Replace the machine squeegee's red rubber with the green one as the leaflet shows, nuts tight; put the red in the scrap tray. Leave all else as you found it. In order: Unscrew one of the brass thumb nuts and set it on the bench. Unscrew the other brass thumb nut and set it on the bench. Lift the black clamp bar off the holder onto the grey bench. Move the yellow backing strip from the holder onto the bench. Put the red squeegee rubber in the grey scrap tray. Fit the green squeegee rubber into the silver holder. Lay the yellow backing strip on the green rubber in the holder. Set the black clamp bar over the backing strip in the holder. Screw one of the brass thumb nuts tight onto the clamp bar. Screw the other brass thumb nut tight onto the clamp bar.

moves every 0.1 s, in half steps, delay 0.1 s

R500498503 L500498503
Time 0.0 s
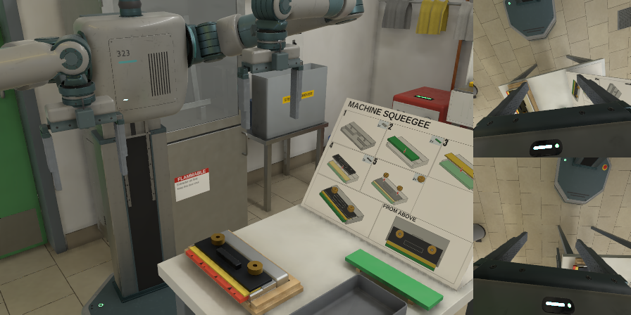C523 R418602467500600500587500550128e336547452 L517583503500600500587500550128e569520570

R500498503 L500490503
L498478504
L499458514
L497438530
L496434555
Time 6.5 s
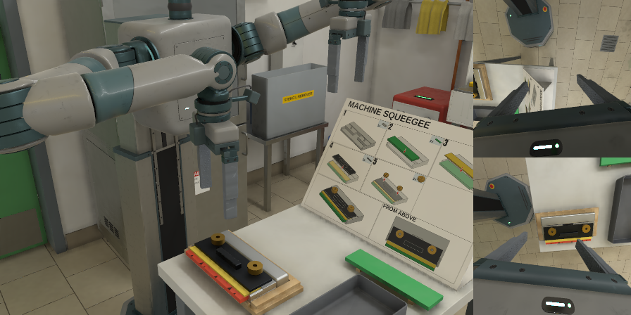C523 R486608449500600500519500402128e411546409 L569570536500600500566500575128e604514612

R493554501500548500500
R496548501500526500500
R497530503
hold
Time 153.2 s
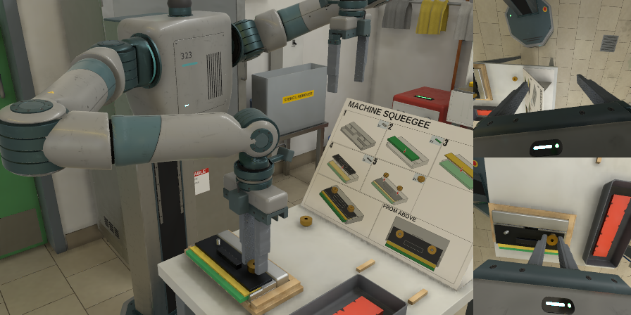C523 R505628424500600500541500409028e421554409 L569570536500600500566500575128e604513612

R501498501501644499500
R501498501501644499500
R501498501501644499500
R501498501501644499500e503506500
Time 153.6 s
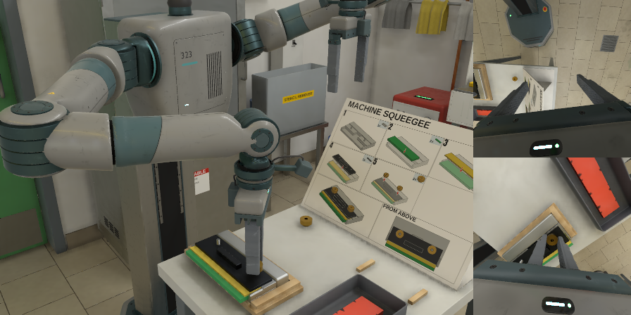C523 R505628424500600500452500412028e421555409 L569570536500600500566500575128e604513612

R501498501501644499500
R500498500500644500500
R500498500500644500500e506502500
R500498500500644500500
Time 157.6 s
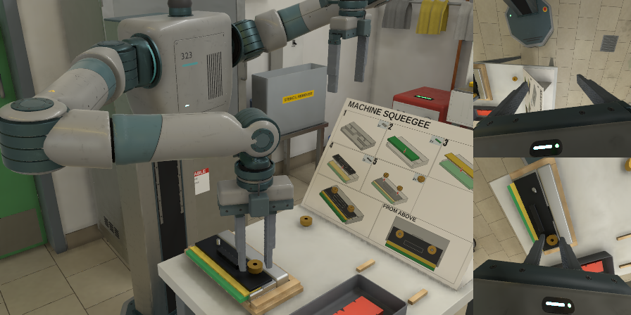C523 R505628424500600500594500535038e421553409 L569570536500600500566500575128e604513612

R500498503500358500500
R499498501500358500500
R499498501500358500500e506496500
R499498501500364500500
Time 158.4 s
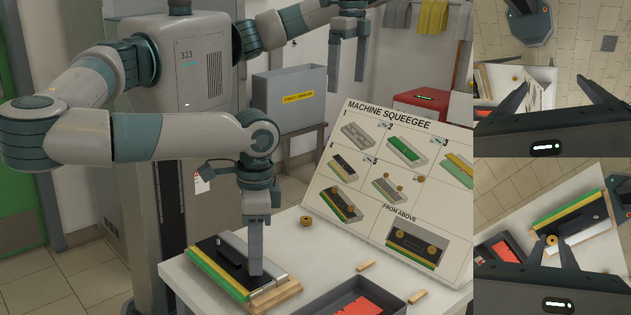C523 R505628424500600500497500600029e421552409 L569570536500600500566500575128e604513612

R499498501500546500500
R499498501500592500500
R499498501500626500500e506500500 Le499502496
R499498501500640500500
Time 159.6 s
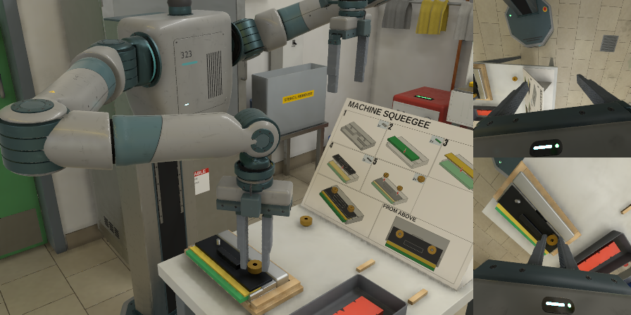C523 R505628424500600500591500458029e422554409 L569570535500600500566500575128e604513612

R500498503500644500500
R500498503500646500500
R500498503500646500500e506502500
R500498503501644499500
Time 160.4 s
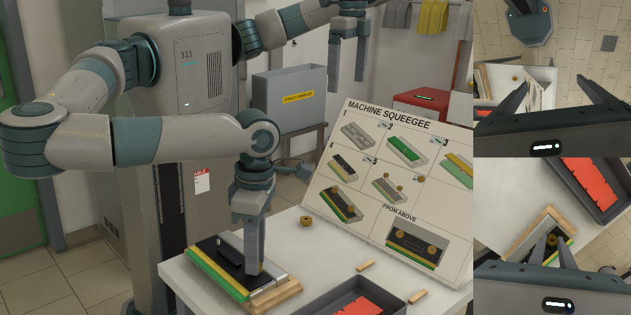C523 R505628424500600500451500413029e422555409 L569570536500600500566500575128e604513612

R501498501500644500500
R501498501500644500500
R501498501499644499500e506502500
R499498501500646500500
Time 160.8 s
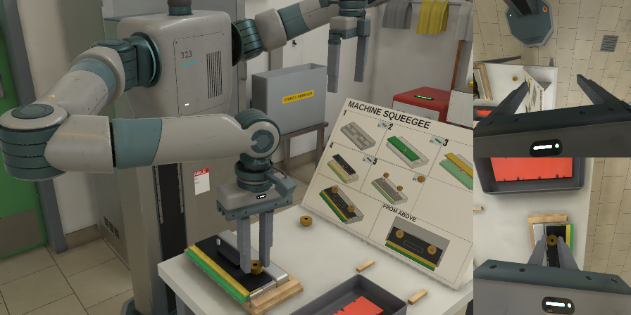C523 R505628424500600500403500476029e421556409 L569570536500600500566500575128e604513612

R499498501500646500500
R499498501500644500500
R499498501500644500500e506502500
R499498501500636500500
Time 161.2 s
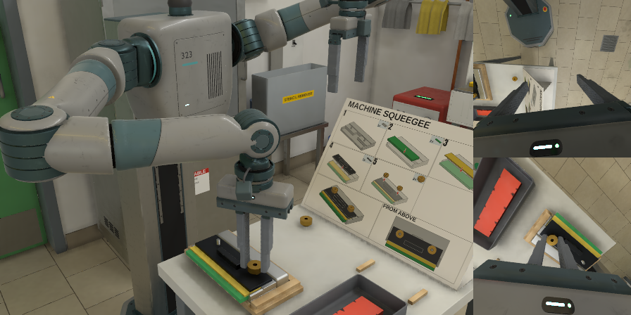C523 R505628424500600500417500555029e421557409 L569570536500600500566500575128e604513612

R499498501500600500500
hold
hold
hold
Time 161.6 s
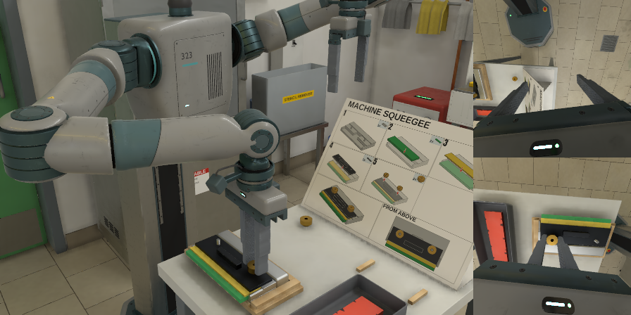C523 R505628424500600500448500585029e421556409 L569570536500600500566500575128e604513612

hold
hold
R499496501500492500510
R499496501500478500509
R499496501500442500500
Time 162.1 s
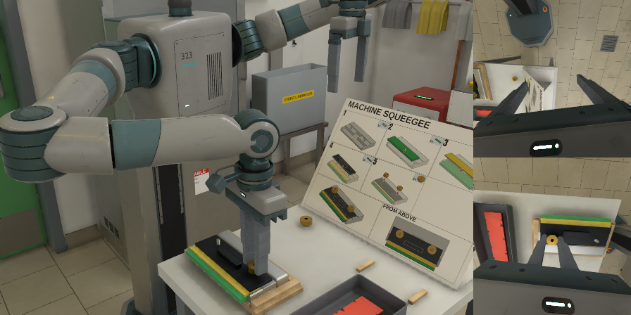C523 R505628424500600500445500583038e421556409 L569570536500600500566500575128e604513612

R499496501500404500500
R500498503500374500500e504492499
R500498503500362500500
R500498503499358499500
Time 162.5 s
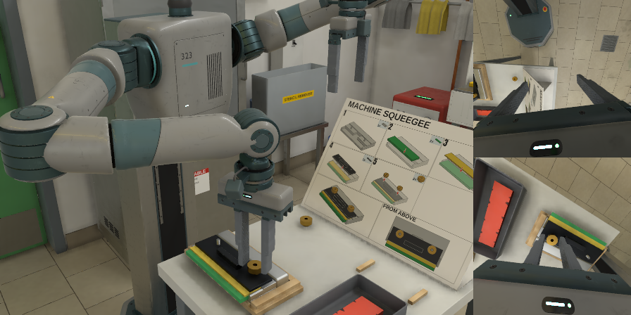C523 R505628424500600501407500536038e421556409 L569570536500600500566500575128e604513612

R500496503499358499500
R499498501499358499500
R499498501500358500500e506498500
R499498501500358500500
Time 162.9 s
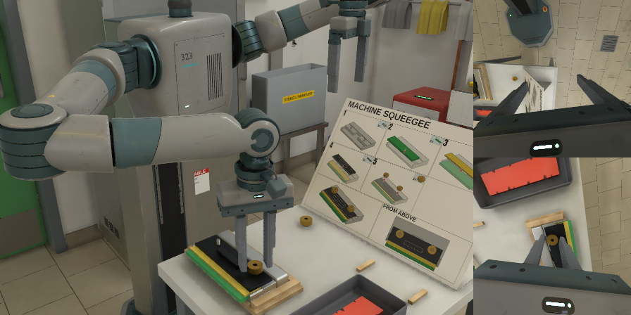C523 R505628424500600500410500457038e421556409 L569570536500600500566500575128e604513612

R499498501500358500500
R499498501500358500500e501492499
R499498501499358499500
R500498503499358499500
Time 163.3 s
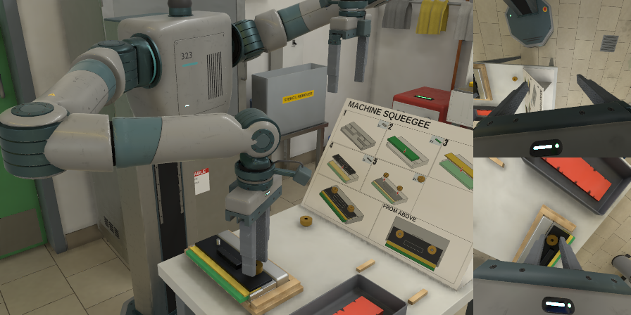C523 R505628424500600500469500405038e421554409 L569570536500600500566500575128e604514612

R500498503500358500500
R499498501500358500500
R499498501500358500500e506496500
R499498501500358500500
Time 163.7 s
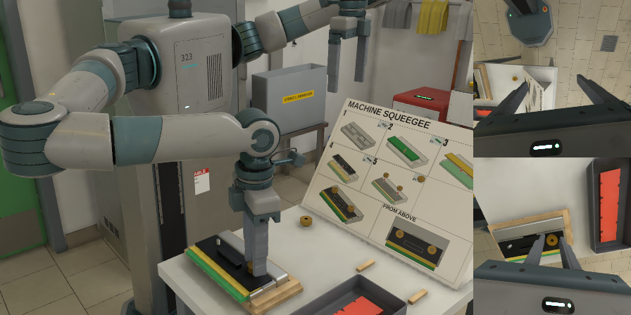C523 R505628424500600500547500412038e421554409 L569570536500600500566500575128e604513612

R499498501500358500500
R499498501500356500500
R499498501500356500500e506498500
R499498501500358500500
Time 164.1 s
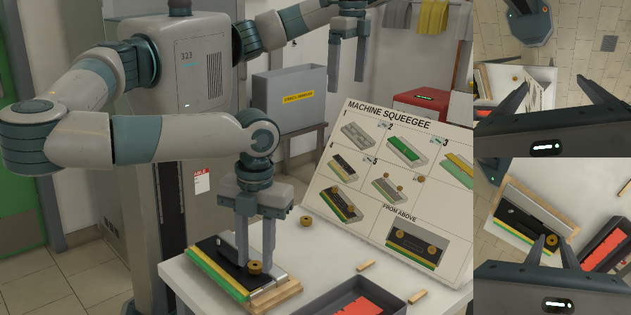C523 R505628424500600500597500474038e421554409 L569570536500600500566500575128e604513612

R499498501500358500500
R498500504500358500500e504492499
R500498503500358500500
R500498503500358500500
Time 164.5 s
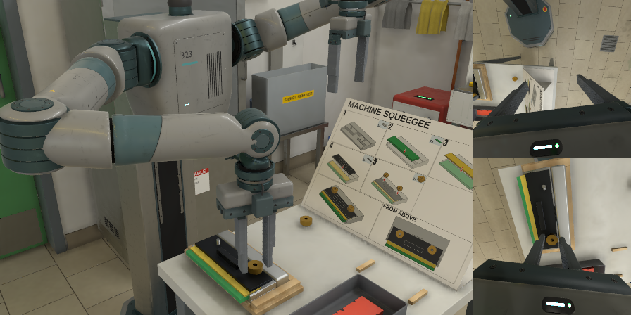C523 R505628424500600500579500561038e422553409 L569570536500600500566500575128e604513612

R499496501499358499500
R499498501499358499500
R499498501499364499500e503498500
R499498501500402500500
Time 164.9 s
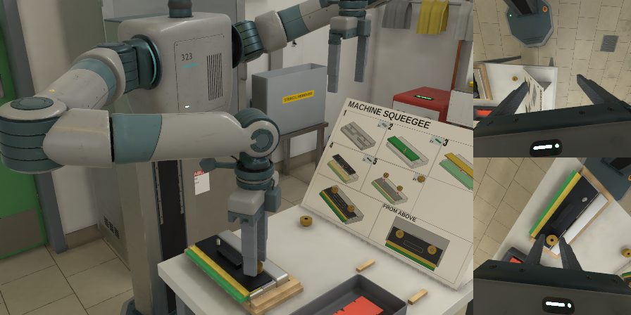C523 R505628424500600500521500598038e421553409 L569570536500600500566500575128e604513612

R499498501500446500462
hold
R500498503500504500500
R499498501500548500500
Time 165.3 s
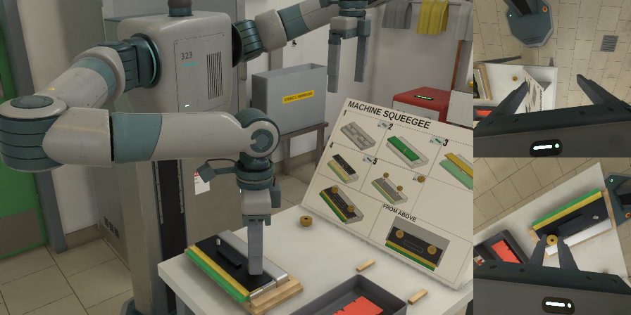C523 R505628424500600500498500600027e421552409 L569570536500600500566500575128e604513612

R499498501500592500500
R499498501500624500500
R499498501500638500500e506502500
R500498503500642500500
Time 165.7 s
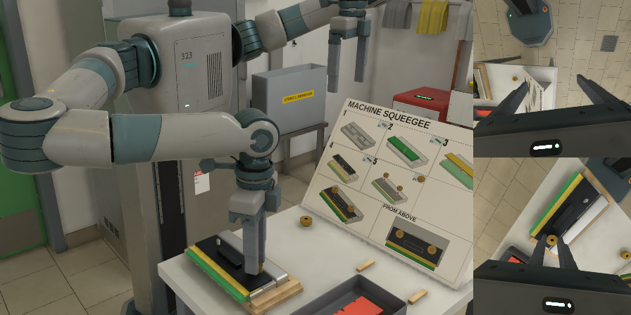C523 R505628424500600500563500578027e421553409 L569570536500600500566500575128e604513612

R500498503500644500500
R500498503500644500500e508504500
R500498503500644500500
R500498503501644501500
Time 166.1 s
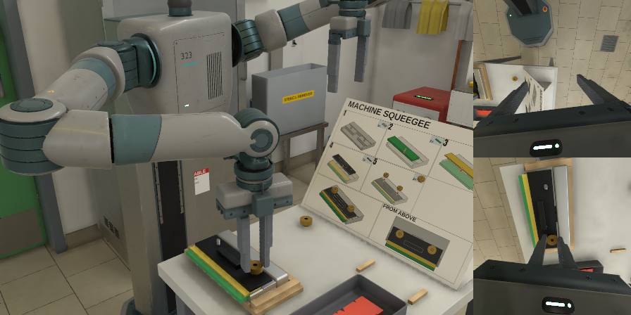C523 R505628424500600500598500517027e421553409 L569570535500600500566500575128e604513612

R500498503501644501500e508502500
R500498503500644500500
R500498503500644500500
R500498503500644500500e501500499
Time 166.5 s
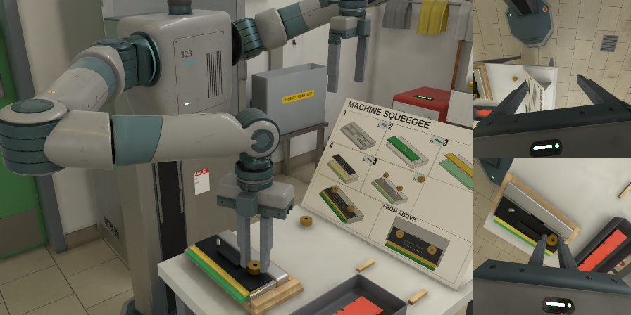C523 R505628424500600500580500440027e422554409 L569570535500600500566500575128e604512612

R500498503500644500500
R500498503500644500500
R500498503500644500500
R500498503499644499500
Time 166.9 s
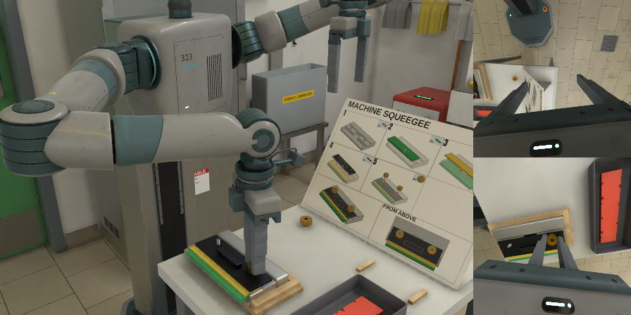C523 R505628424499600500510500401027e422554409 L569570535500600500566500575128e604514612

R500498503499644499500
R500498503499644499500e500500500
R500498503500644500500
R500498503500644500500
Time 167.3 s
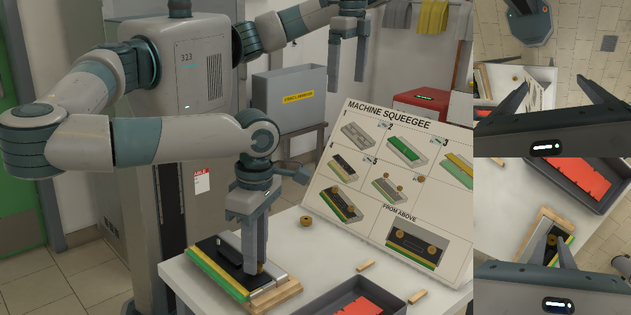C523 R505628424500600500434500425027e421555409 L569570535500600500566500575128e604513612

R500498503500644500500
R500498503500644500500
R500498503500644500500e506504500
R500498503500644500500
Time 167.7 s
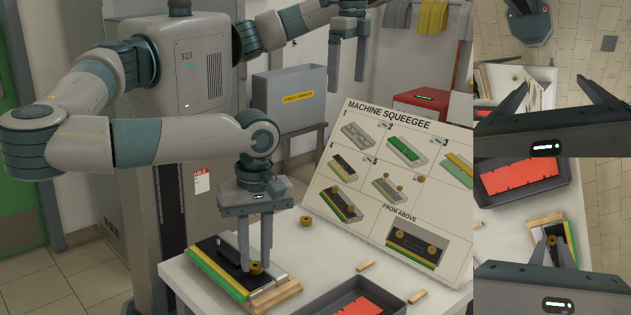C523 R505628424500600500400500497027e421556409 L569570535500600500566500575128e604513612

R500498503500644500500
R500498503500644500500
R500498503500636500500e506502500
R500498503500598500500
